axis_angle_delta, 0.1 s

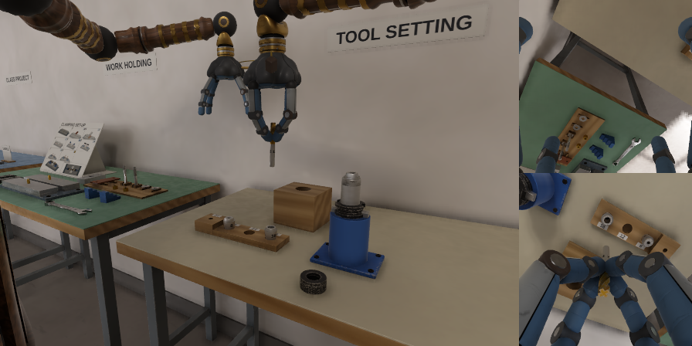R 491 -34 273, 1 0 -100, 7 100 0, 5, tips 0 -13 177, 12 0 176, 0 12 176, -13 0 176. L 671 344 328, 0 0 -100, 0 -100 0, 195, tips 0 110 179, 110 0 179, 0 -110 179, -110 0 179. Camera -46 -514 336, 70 68 -21, 70 -72 -1

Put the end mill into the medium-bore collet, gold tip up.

right position: 1.3 -4.8 1.5; rotation: -0.05 0.11 0.99 4.8; gripper: 0.0; thumb: 0.0 1.8 -1.2; index: -2.6 0.0 -1.9; middle: 0.0 -2.6 -1.9; ring: 2.6 0.0 -1.9
left position: 0.0 0.0 0.0; rotation: 0.79 -0.61 0.13 0.1
